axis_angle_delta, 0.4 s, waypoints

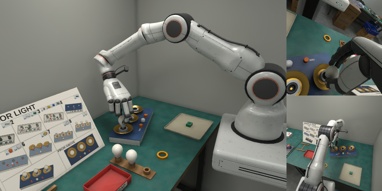R 626 -21 108, 0 0 -100, -84 55 0, 40, tips 22 34 177, 34 93 178, 9 97 178, -14 57 94, -30 55 84. Base. Camera 151 775 594, 39 -84 -37, -91 -41 -1

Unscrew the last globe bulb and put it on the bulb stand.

position: 0.2 0.0 -0.1; rotation: 0.00 0.00 1.00 44.1; gripper: 2.0; thumb: 0.1 1.9 -0.4; index: -0.1 -1.0 -0.3; middle: -0.1 -0.9 -0.3; ring: 0.0 0.1 -0.4; little: 0.1 0.1 -0.4
base: 0.0 0.0 0.0
